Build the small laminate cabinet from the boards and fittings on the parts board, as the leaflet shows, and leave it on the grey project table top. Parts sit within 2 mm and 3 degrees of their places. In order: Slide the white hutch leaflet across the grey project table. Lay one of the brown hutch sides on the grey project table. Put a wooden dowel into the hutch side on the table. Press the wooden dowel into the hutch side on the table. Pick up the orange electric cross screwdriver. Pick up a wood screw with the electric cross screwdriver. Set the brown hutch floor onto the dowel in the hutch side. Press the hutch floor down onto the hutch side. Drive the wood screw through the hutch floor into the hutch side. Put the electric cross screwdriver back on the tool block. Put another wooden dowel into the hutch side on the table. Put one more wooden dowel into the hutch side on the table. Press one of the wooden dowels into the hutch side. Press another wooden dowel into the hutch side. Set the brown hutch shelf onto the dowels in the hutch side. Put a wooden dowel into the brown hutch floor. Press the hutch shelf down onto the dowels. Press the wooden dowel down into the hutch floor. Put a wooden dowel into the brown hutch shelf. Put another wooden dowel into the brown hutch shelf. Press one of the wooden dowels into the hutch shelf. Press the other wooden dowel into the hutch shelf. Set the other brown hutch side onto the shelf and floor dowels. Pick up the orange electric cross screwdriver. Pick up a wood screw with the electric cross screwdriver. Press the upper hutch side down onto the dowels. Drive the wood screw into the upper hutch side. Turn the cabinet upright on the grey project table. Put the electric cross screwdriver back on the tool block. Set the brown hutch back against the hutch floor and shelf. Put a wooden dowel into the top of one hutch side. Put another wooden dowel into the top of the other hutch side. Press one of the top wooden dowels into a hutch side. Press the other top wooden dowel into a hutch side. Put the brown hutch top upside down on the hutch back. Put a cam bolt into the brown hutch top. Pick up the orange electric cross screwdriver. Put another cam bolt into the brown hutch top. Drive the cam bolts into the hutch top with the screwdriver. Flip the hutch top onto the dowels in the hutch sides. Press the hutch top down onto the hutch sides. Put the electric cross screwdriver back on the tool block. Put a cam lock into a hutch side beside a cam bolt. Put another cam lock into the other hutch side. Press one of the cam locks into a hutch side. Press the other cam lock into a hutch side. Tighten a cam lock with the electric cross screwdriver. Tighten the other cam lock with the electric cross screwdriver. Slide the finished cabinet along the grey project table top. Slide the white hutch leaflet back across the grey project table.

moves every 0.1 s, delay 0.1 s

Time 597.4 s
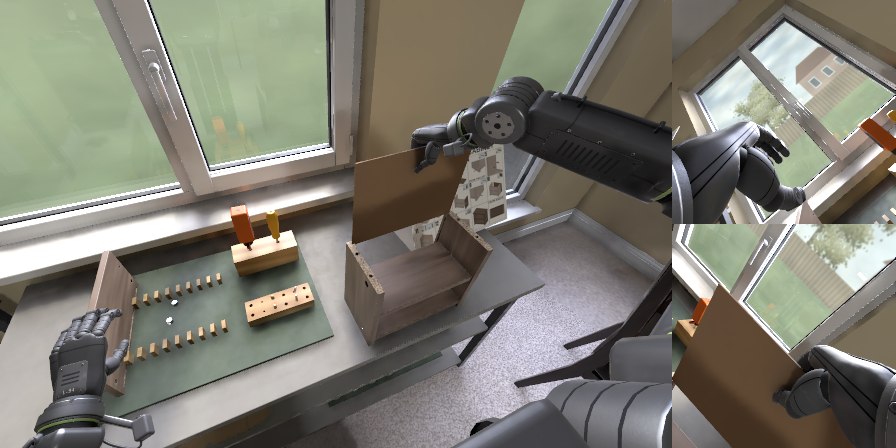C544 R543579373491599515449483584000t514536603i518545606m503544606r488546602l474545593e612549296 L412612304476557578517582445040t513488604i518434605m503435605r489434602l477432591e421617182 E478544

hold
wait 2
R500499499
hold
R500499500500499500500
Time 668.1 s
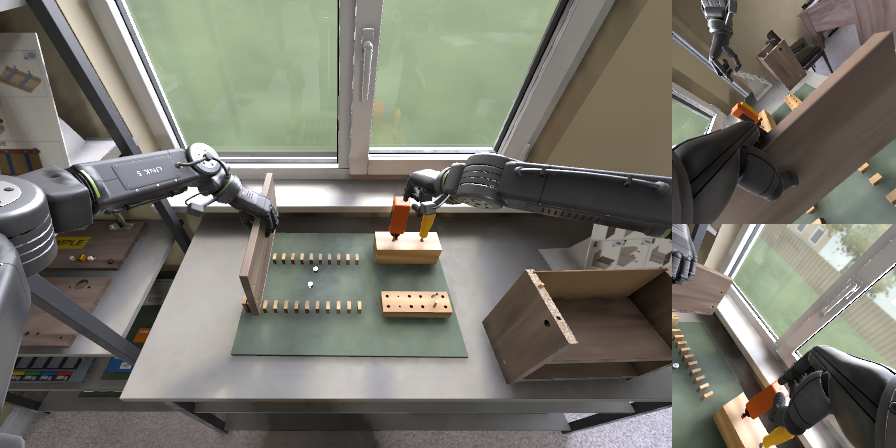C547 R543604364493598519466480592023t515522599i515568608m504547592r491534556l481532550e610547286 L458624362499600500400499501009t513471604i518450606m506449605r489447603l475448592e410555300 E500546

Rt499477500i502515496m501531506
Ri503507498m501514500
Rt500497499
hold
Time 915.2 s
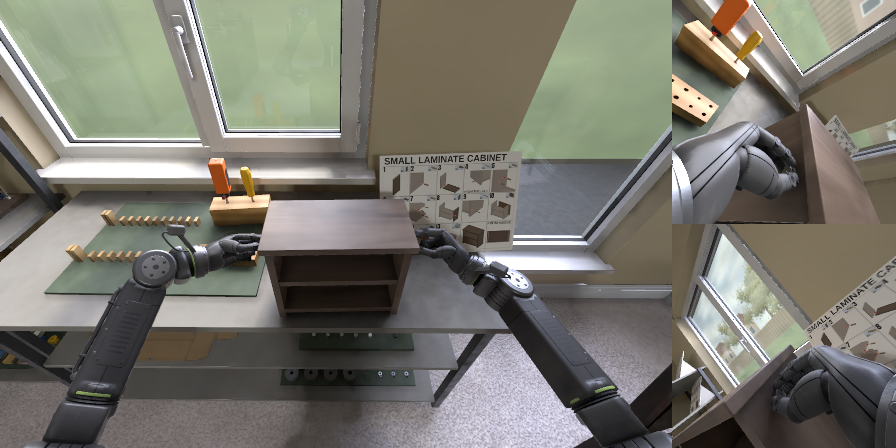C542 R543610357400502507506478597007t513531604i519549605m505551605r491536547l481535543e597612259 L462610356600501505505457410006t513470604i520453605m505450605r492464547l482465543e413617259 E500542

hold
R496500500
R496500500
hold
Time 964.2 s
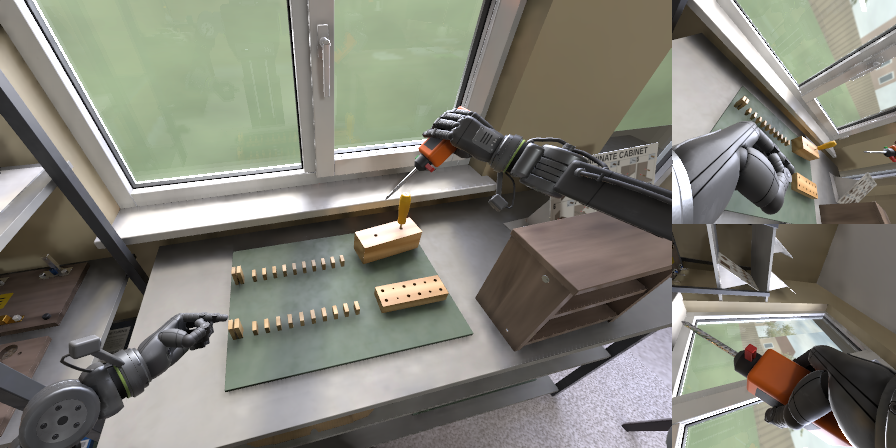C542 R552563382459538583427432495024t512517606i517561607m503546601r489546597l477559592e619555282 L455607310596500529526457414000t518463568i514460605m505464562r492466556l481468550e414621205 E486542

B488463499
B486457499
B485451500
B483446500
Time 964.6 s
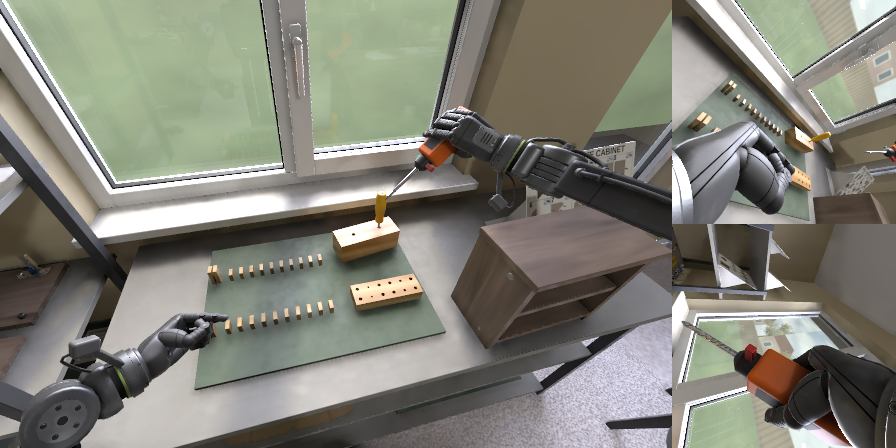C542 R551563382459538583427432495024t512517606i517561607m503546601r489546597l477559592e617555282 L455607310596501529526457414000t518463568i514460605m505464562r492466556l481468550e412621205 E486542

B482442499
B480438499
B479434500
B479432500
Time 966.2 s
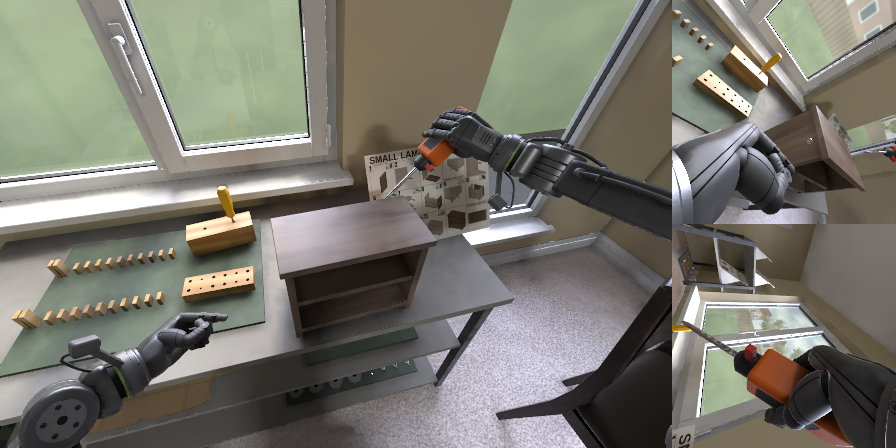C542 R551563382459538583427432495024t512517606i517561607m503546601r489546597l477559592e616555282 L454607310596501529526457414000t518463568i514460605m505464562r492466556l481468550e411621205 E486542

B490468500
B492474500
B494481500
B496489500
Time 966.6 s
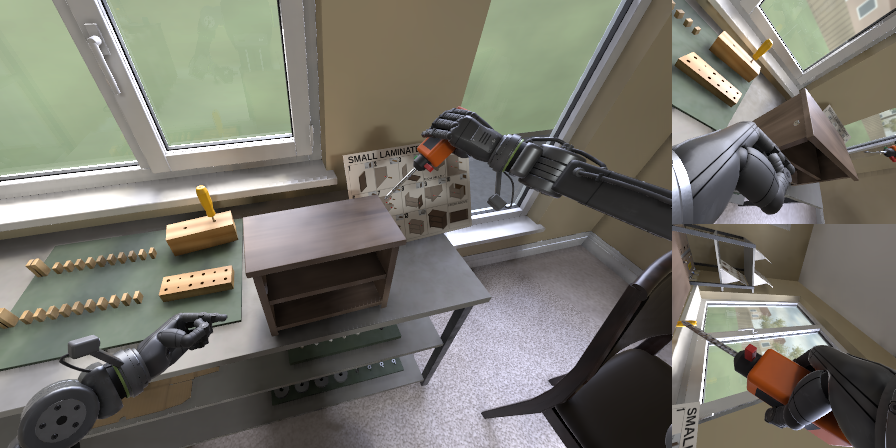C542 R551563382459538583427432495024t512517606i517561607m503546601r489546597l477559592e617555282 L454607310596501529526457414000t518463568i514460605m505464562r492466556l481468550e412621205 E486542

hold
hold
hold
hold
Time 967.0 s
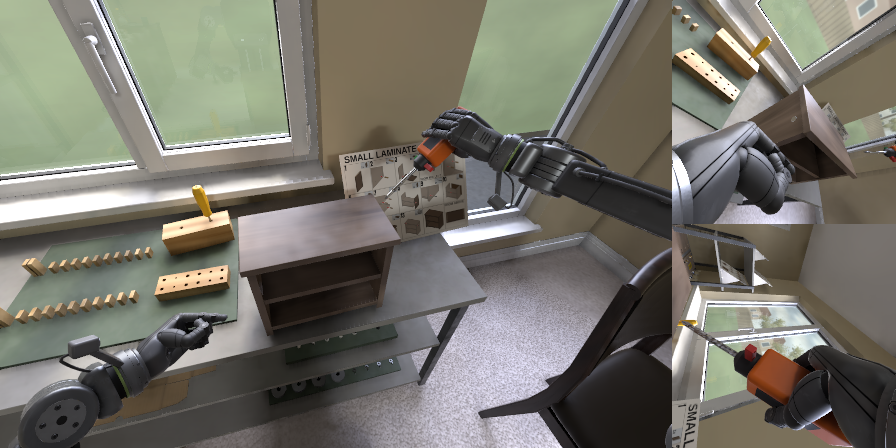C542 R551563382459538583427432495024t512517606i517561607m503546601r489546597l477559592e619555282 L454607310596501529526457414000t518463568i514460605m505464562r492466556l481468550e414621205 E486542

hold
hold
hold
hold
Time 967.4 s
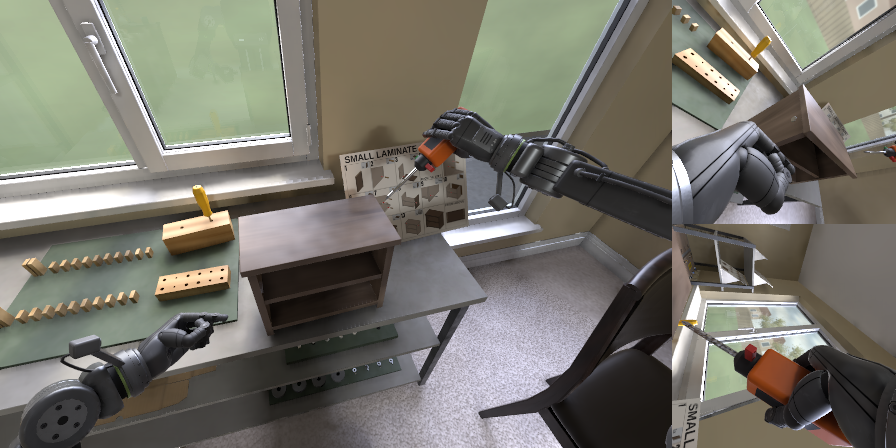C542 R551563382459538583427432495024t512517606i517561607m503546601r489546597l477559592e619555282 L455607310596501529526457414000t518463568i514460605m505464562r492466556l481468550e414621205 E486542

R505491498496501506500 L495505513506498502500
R513484497493503513500 L492511527512495504500
R519480497490504519500 L490515539516493506500
R520482497490504520500 L490517542518492507500
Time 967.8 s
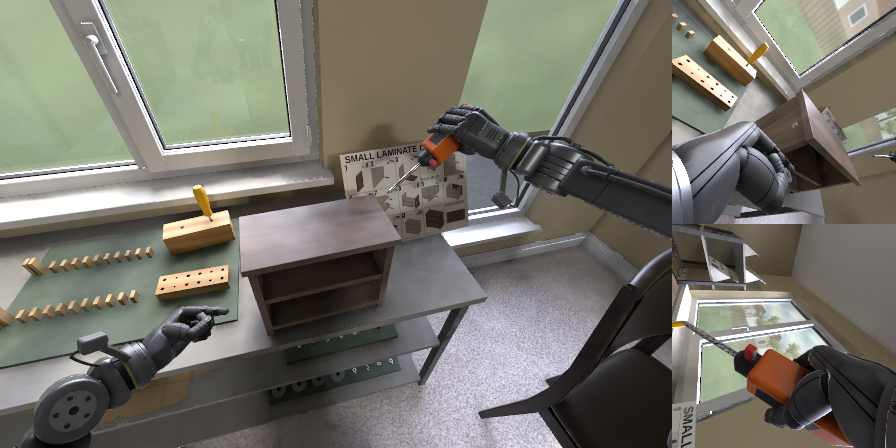C542 R554560382457538582433426500024t512517606i517561607m503546601r489546597l477559592e620555281 L453609316595501531529464411000t518463568i514460605m505464562r492466556l481468550e415622208 E486542

R519491497490504519500 L489517543518492507500
R517503497491504518500 L488518544518491507500
R515519497492504516500 L488518544518491507500
R514533497493504515500 L489517542517491507500
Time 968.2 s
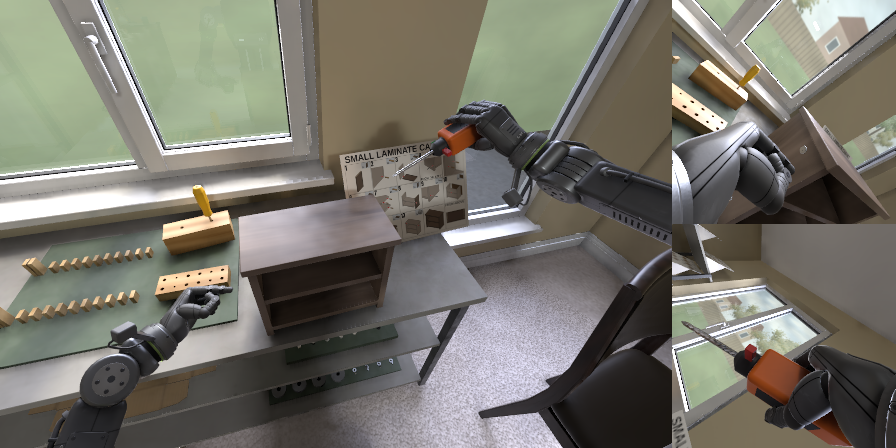C542 R560558382453537580451414511024t512517606i517561607m503546601r489546597l477559592e621555278 L450614331592501539539486409000t518463568i514460605m505464562r492466556l481468550e420625217 E486542

R513548497493503513500 L493512529512493505500
R512558497493503512500 L496507515
R510564497494502512500 L498502504
R510566497494503511500
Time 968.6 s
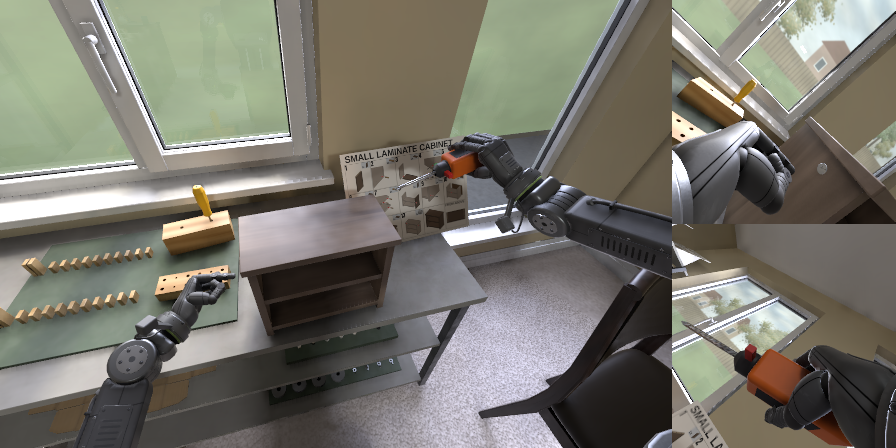C542 R564574381449536578466408520024t512517605i517561607m503546601r489545597l477559592e621558277 L447618340589500545545500411000t518463568i514460605m505464562r492466556l481468550e426627225 E486542

R510568497494503511500
R510567498494503510500
R509561498495502510500e485522520
R507552498495502508500
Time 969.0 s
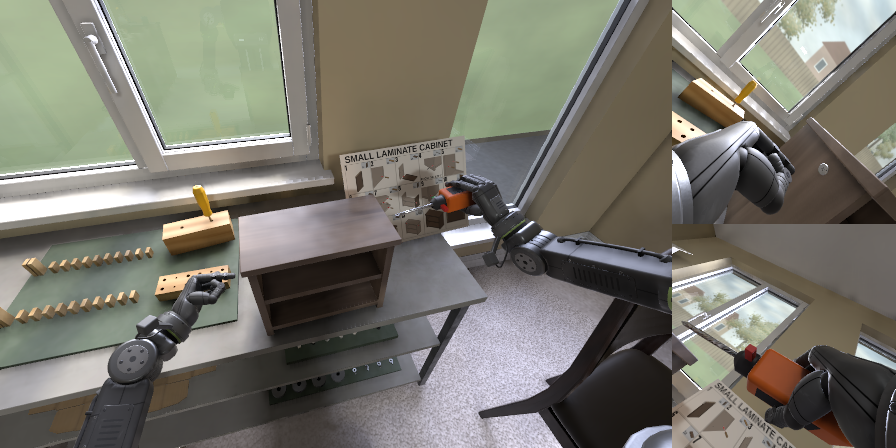C542 R568597381447534578479406527024t512517605i517561607m503546601r489545597l477559592e618564282 L447618340589500546546500411000t518463568i514460605m505464562r492466556l481468550e426627225 E486542

R505539498496501506500
R503528498497501504500
R501516498
R500507498499501501500
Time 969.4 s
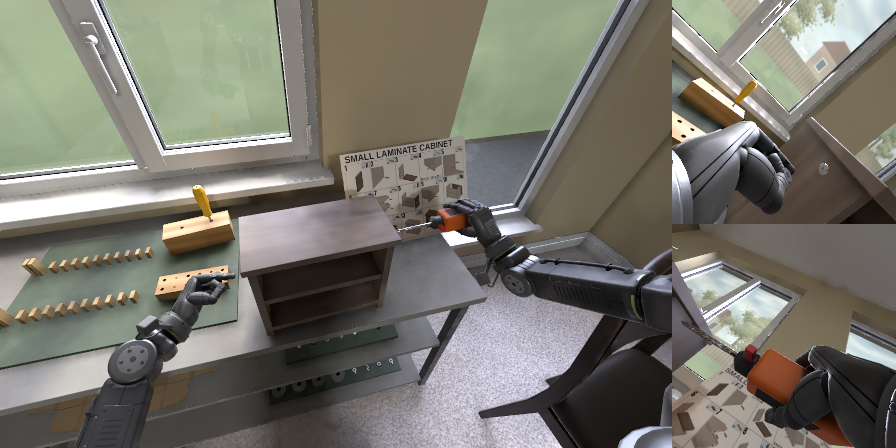C542 R570611380446533577486406531024t512517605i517561607m503546601r489545597l477559592e614570287 L447618340589500546546500411000t518463568i514460605m505464562r492466556l481468550e426627225 E486542

hold
hold
hold
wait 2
L499499499
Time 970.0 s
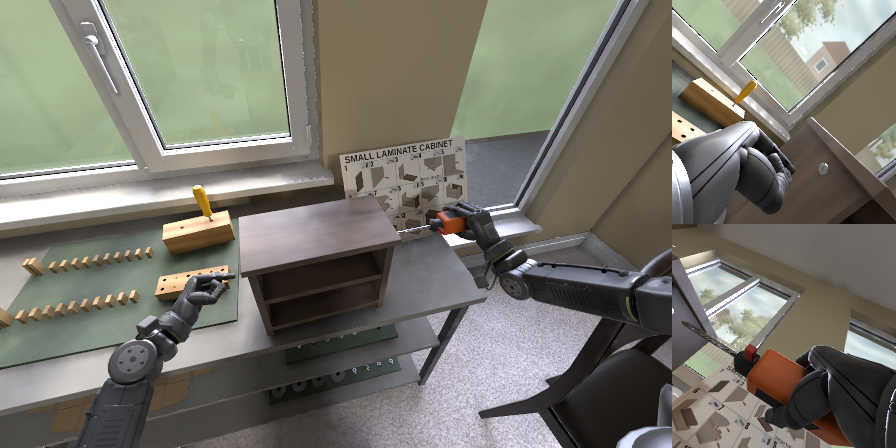C542 R570612380446533577487406531024t512517605i517561607m503546601r489545597l477559592e613572287 L447618340589500546546500411000t518463568i514460605m505464562r492466556l481468550e426627225 E486542

R500498499 L498499499
hold
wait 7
R496498497 L504499500
R493498496 L508499501501500500500
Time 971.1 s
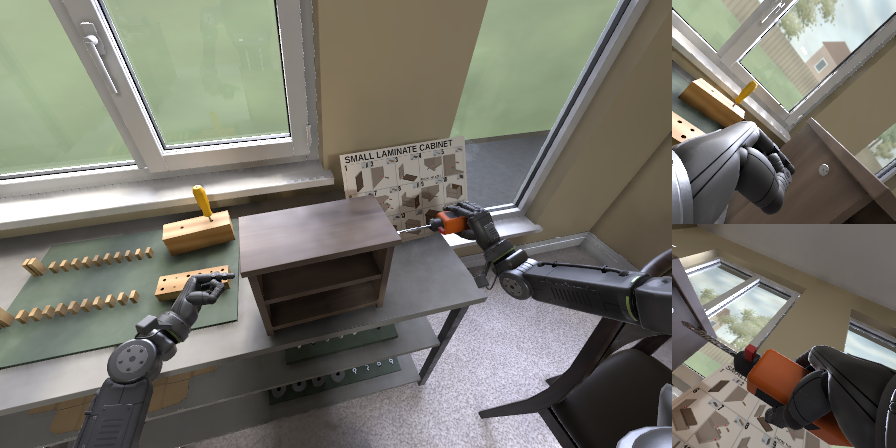C542 R570612381446533577487406531024t512517605i517561607m503546601r489545597l477559592e613572287 L447618340589500546546500411000t518463568i514460605m505464562r492466556l481468550e426627225 E486542

R490498495 L512499502
R490498495 L513499502
R489498495500501500500 L514499502
R490498495 L513499502
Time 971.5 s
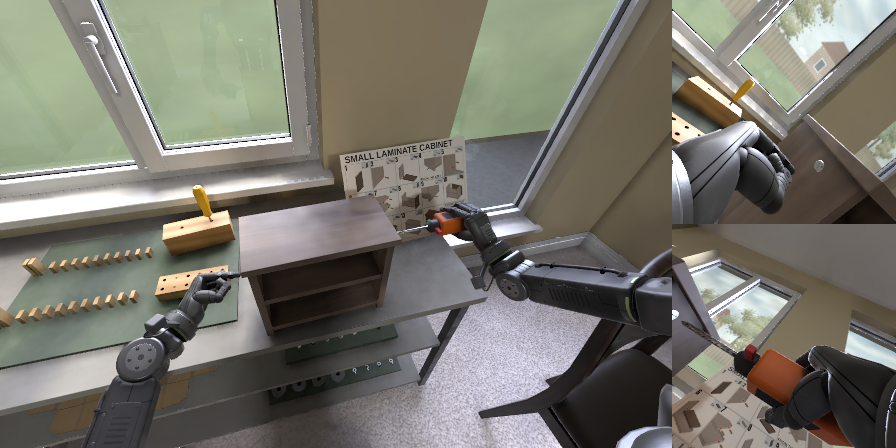C542 R568612380446533577487406531024t512517605i517561607m503546601r489545597l477559592e613572287 L450618341589500546546500411000t518463568i514460605m505464562r492466556l481468550e428628226 E486542

R492498496 L509499501
hold
hold
hold
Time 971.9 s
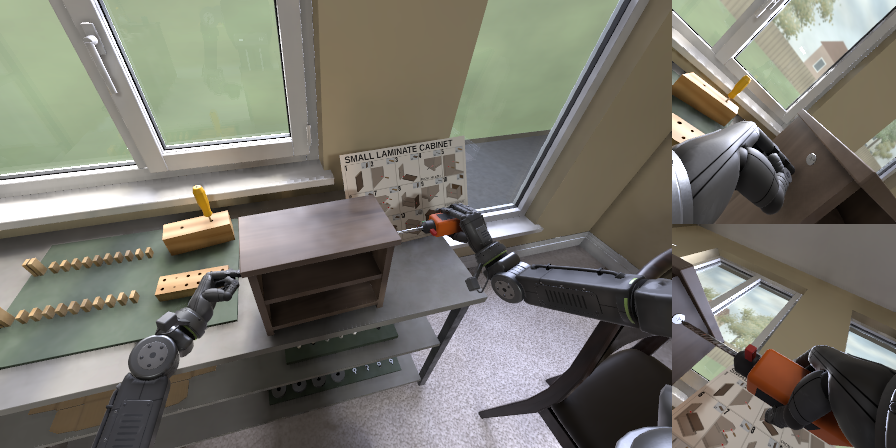C542 R565612379447533578487406531024t512517605i517561607m503546601r489545597l477559592e614572287 L454618342589500546546500411000t518463568i514460605m505464562r492466556l481468550e429628227 E486542

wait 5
R499498498
R498498498
R498498497
R497498497
hold
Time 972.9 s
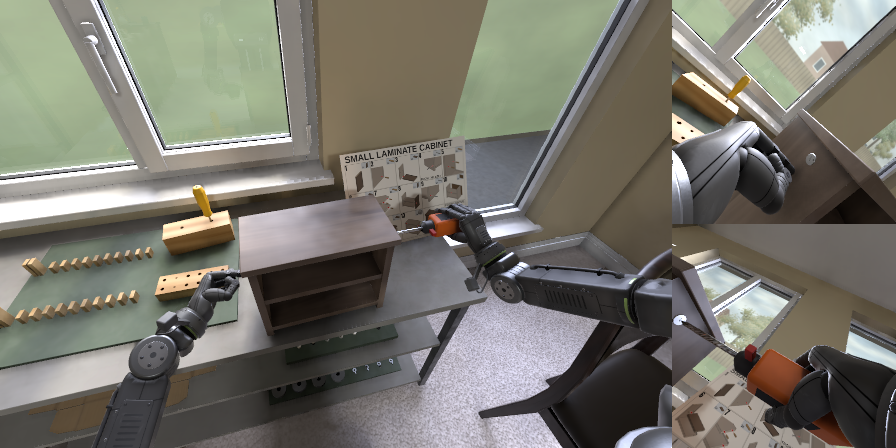C542 R565612378447533578487406531024t512517605i517561607m503546601r489545597l477559592e614572287 L454618342589500546546500411000t518463568i514460605m505464562r492466556l481468550e429628227 E486542

R497498498
R498498498
hold
hold
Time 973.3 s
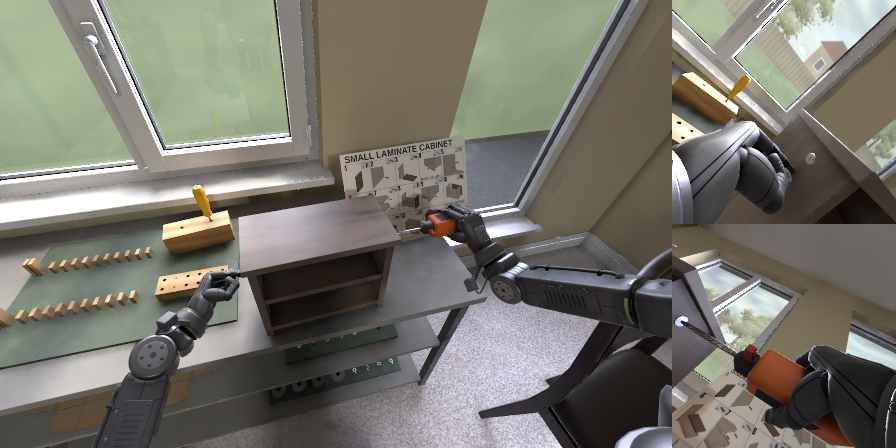C542 R564612378447533578487406531024t511517605i517560607m503546601r489545597l477559592e614572287 L454618342589500546546500411000t518463568i514460605m505464562r492466556l481468550e429628227 E486542

hold
R498498498 L500500499
R497498498
R496498498 L501500499
R495498498 L501499499
R494498497 L501499499
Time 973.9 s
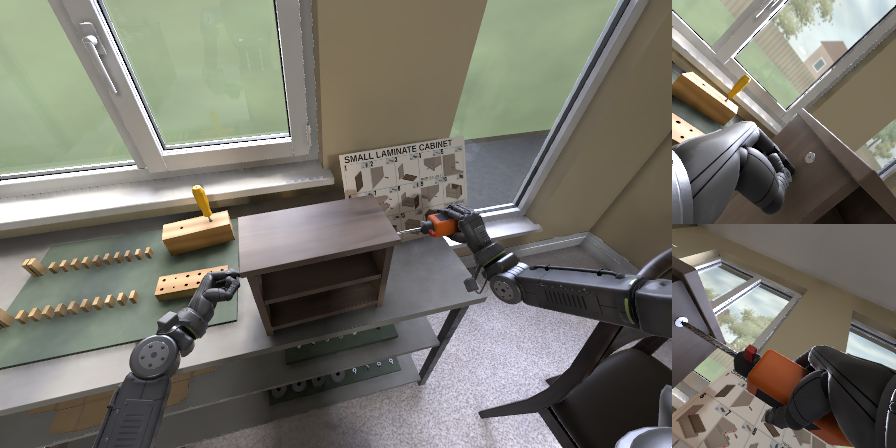C542 R564612378446533578487406531024t511517605i517560607m503546601r489545597l476559592e613572286 L454618342589500546546500411000t518463568i514460605m505464562r492466556l481468550e429628227 E486542

R494499497500500500500 L501499499
R493499497 L502499499
R493499497 L503499500
hold
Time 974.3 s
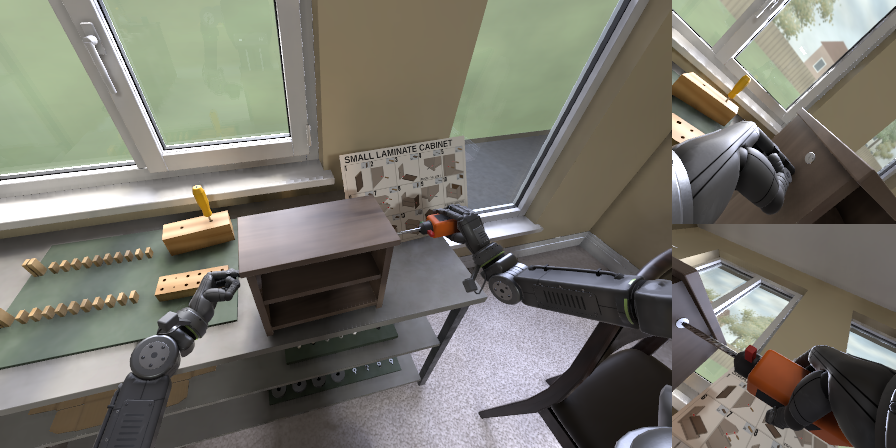C542 R564612378446533578488406531024t510516605i517560607m503546601r489546597l476559592e614572286 L454618342589500546546500411000t518463568i514460605m505464562r492466556l481468550e429628227 E486542

hold
L503499499
hold
hold
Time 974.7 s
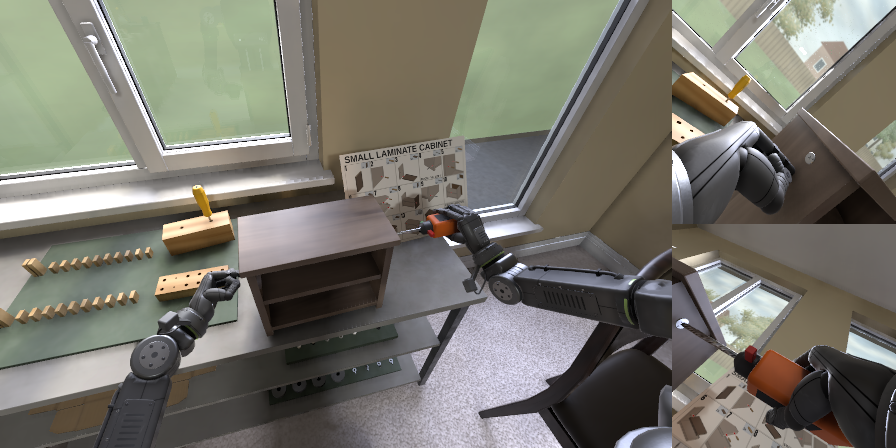C542 R563612378446533578488406531024t510517605i517560607m502546601r489546597l476559592e613572286 L454618342589500546546500411000t518463568i515460604m505464562r492466556l481468550e429628227 E486542

hold
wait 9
R497499499 L502499499
R500499499 L500499499
R502499500 L499499498
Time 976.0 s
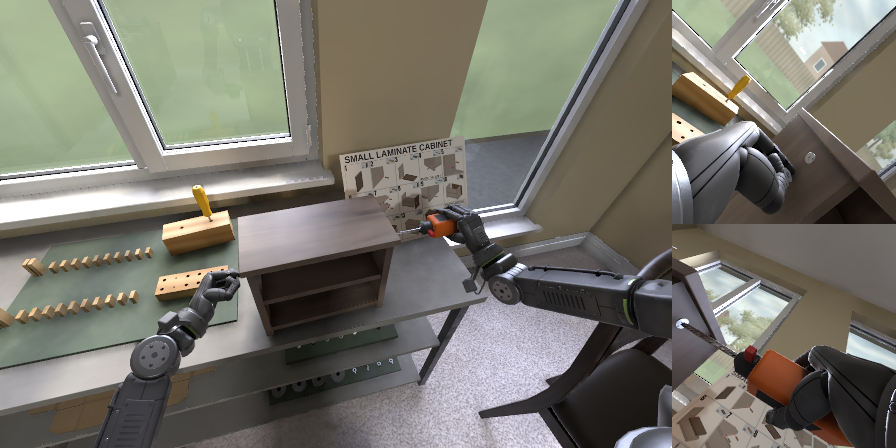C542 R563612378446532578488406531024t510516605i517560607m502546601r489545597l476559592e613572286 L454618342589500546546500411000t518463568i514460604m505464562r492466556l481468550e429628227 E486542

R504499500 L498499498
R506498501 L497499498
R507498501 L496499498
R508498501
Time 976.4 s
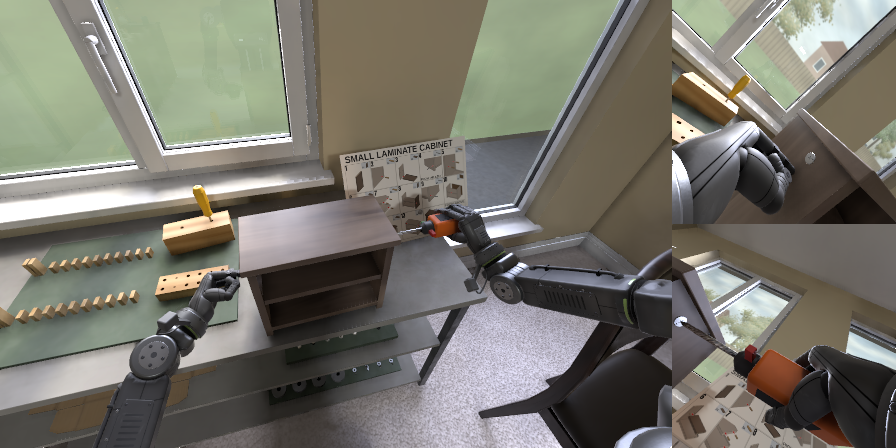C542 R565612378446533578488406531024t511516605i517560607m503546601r489545597l476559592e614572287 L454618342589500546546500411000t518463568i514460605m505464562r492466556l481468550e429628227 E486542

R507498500
hold
R502498499
hold
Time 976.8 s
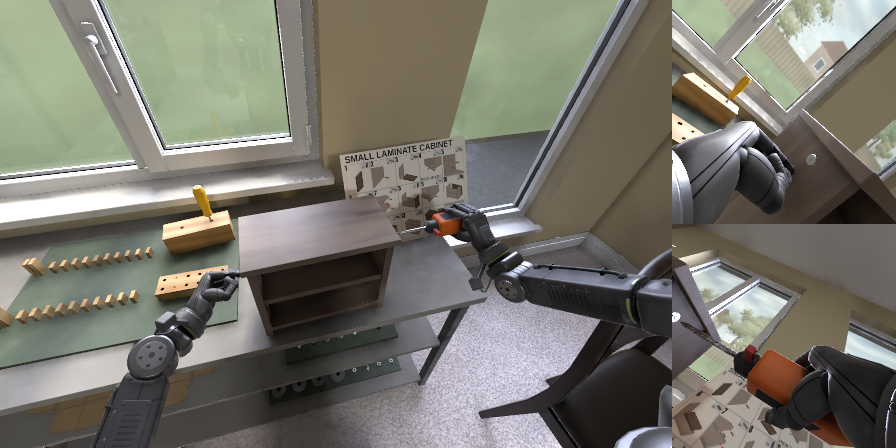C542 R567612379446533578487406531024t511516605i517560607m503546601r489545597l476559592e614572286 L454618342589500546546500411000t518463568i514460605m505464562r492466556l481468550e429628227 E486542

hold
hold
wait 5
R510490502 L488499493
R518481505500500498500 L478499487
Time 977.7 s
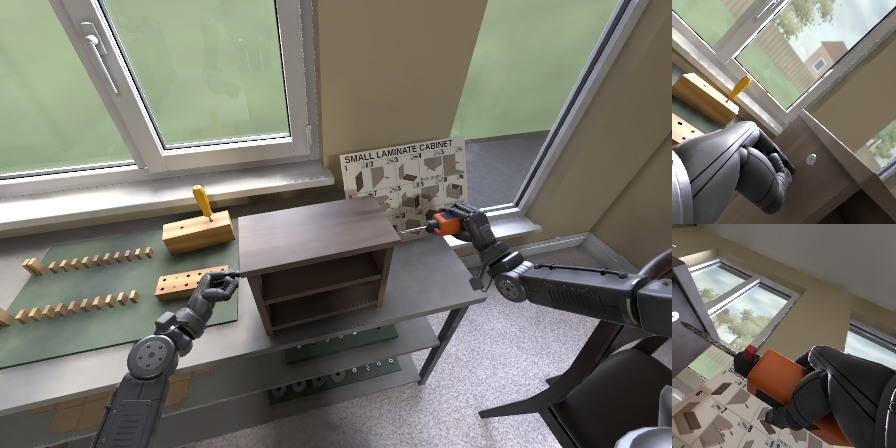C542 R568612379446533578487406531024t511516605i517560607m503546601r489545597l476559592e614572286 L453618342589500546546500411000t518463568i514460605m505464562r492466556l481468550e429628227 E486542

R516470506502499494500 L479498474
R505463505505499489500 L488496462
R492457504507498484500 L499495451
R484454504509497480500 L504494447
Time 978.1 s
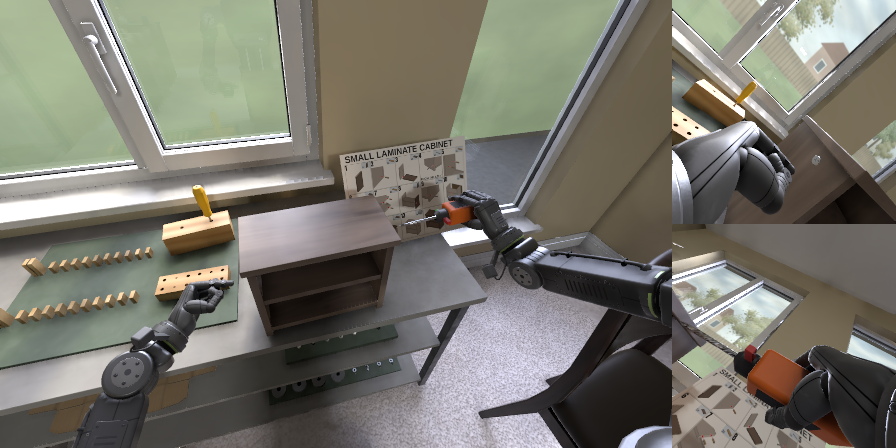C542 R572603381448535578480406528024t511516605i517560607m503546601r489545597l476559592e616568284 L448618333589500546546500411000t518463568i514460605m505464562r492466556l481468550e426627220 E486542

R480453503509497478500 L505496460
R478453503509497478500 L503497477
R478453504509497478500
R477453504509496478500
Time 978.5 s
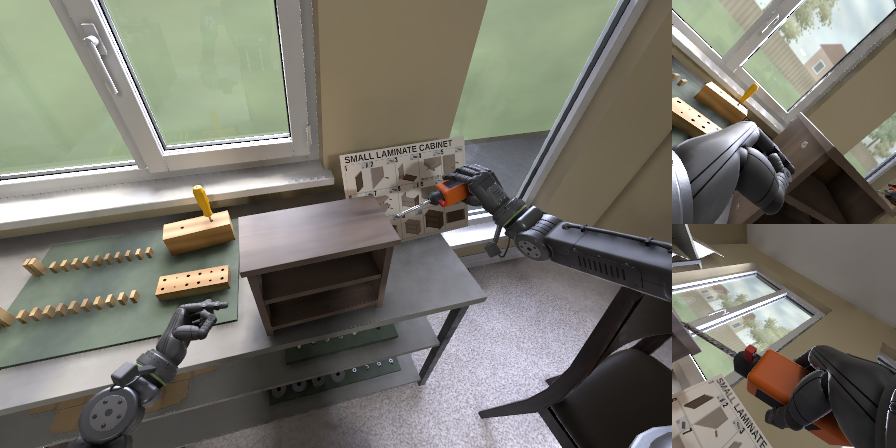C542 R566588384455539580457412518024t511516605i517560607m503546601r489545597l477559592e618562282 L449616322589500546546500411000t518463568i514460605m505464562r492466556l481468550e426626207 E486542

R477452504510496478500
R476452503510496478500
R476452502510497478500
R477453502509497478500e496482508 Le500501501
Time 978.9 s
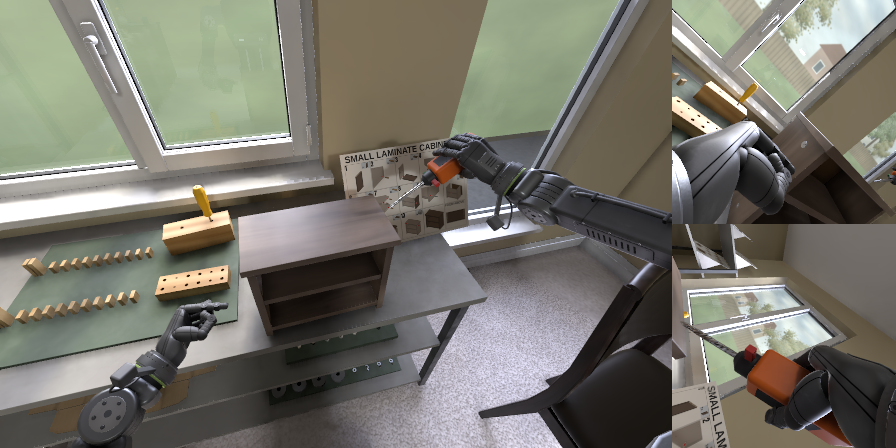C542 R558574385461541583435424507024t511516605i517560607m503546601r489545597l477559592e619558281 L449616322589500546546500411000t518463568i514460605m505464562r492466556l481468550e426626207 E486542

R480458502508498480500e494481509
R483463502507498483500e494480509
R487472501506498487500
R490479500504499491500
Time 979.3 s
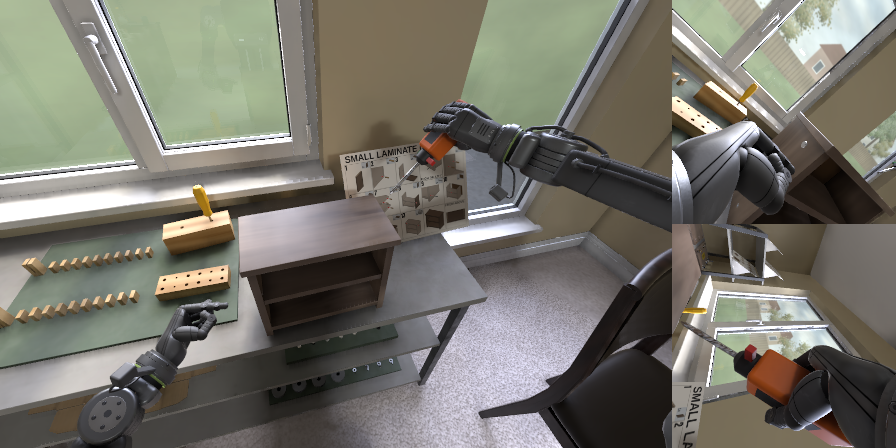C542 R552560387468541586420440499024t511516605i517560607m503546601r489545597l477559592e618553284 L449616322589500546546500411000t518463568i514460605m505464562r492466556l481468550e426626207 E486542

R494487500502499495500
R496492499501500497500
hold
hold
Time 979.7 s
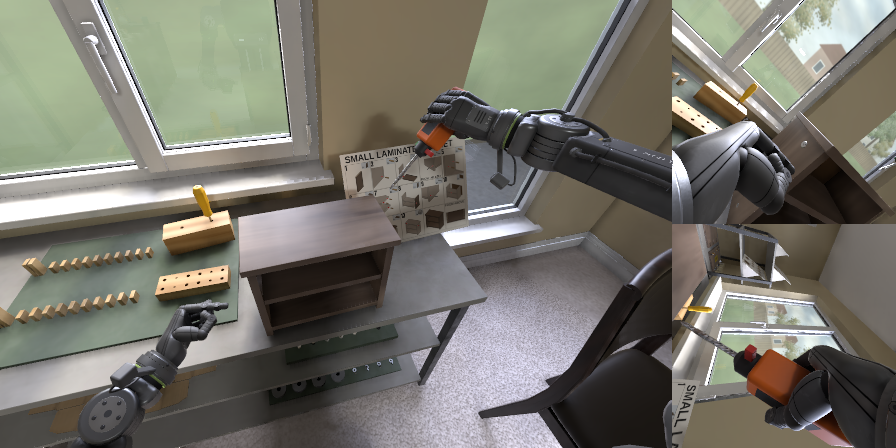C542 R550557387470540586416446496024t511516605i517560607m503546601r489545597l477559592e617549285 L449616322589500546546500411000t518463568i514460605m505464562r492466556l481468550e426626207 E486542

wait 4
R499499498
hold
hold
B501502500
B502506500
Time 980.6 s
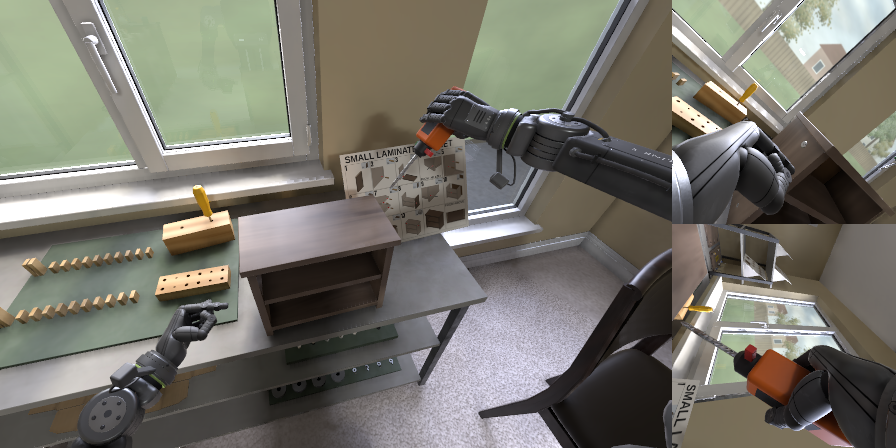C542 R550557387470540586416446496024t511516605i517560607m503546601r489545597l477559592e617549285 L449616322589500546546500411000t518463568i514460605m505464562r492466556l481468550e426626207 E486542

B504514500
B506521500
B509529500
B511536500
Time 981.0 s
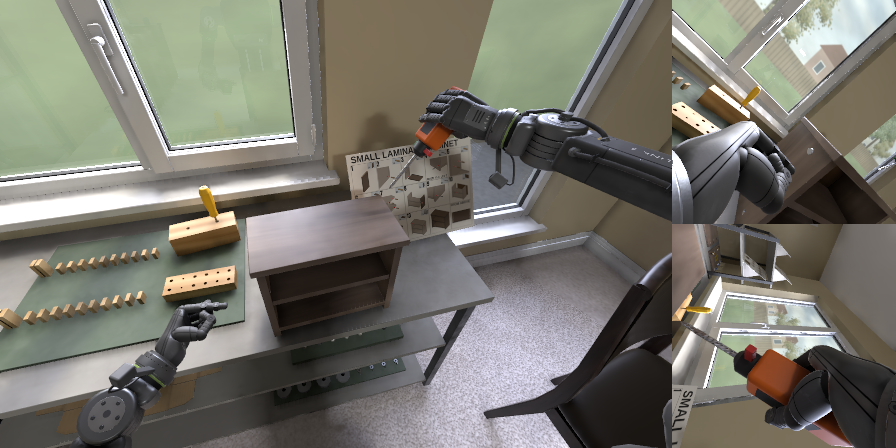C542 R549557387470540586416446496024t511516605i517560607m503546601r489545597l477559592e617549285 L449616322589500546546500411000t518463568i514460605m505464562r492466556l481468550e427626207 E486542

L499500499 B513542500
B515548500
B517553500
B518558500
